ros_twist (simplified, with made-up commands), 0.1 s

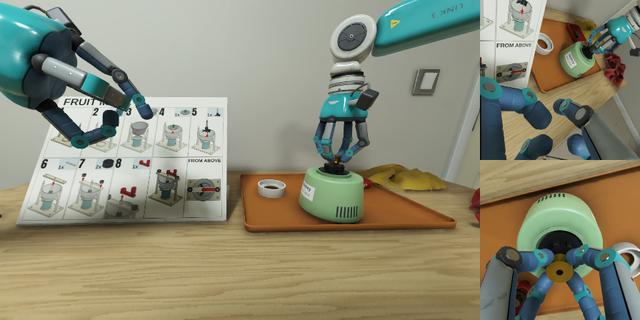R 497 -237 131, -1 0 -100, 86 50 0, 22, tips 0 -18 121, 17 0 121, 0 18 121, -18 0 121. L 394 106 216, 45 -76 -47, 23 -41 88, 6, tips 0 0 123, 19 0 91, 0 -19 91, -19 0 91. Base. Camera 170 -6 206, 97 -7 -24, -7 -100 0

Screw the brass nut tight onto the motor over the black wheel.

right_twist: {linear: {x: -0.001, y: -0.004, z: -0.007}, angular: {x: 0.00, y: 0.00, z: -0.45}}
right_gripper: {position: 0.020}
right_thumb: {thumb_x: 0.000, thumb_y: 0.000, thumb_z: 0.000}
right_index: {index_x: -0.005, index_y: 0.000, index_z: -0.016}
right_middle: {middle_x: 0.000, middle_y: -0.009, middle_z: -0.013}
right_ring: {ring_x: 0.000, ring_y: 0.000, ring_z: 0.000}
left_twist: {linear: {x: 0.000, y: 0.000, z: 0.000}, angular: {x: 0.00, y: 0.00, z: 0.00}}
left_gripper: {position: 0.006}
left_thumb: {thumb_x: 0.000, thumb_y: 0.000, thumb_z: 0.000}
left_index: {index_x: 0.000, index_y: 0.000, index_z: 0.000}
left_middle: {middle_x: 0.000, middle_y: 0.000, middle_z: 0.000}
left_ring: {ring_x: 0.000, ring_y: 0.000, ring_z: 0.000}
cmd_vel: {linear: {x: 0.000, y: 0.000}, angular: {z: 0.00}}
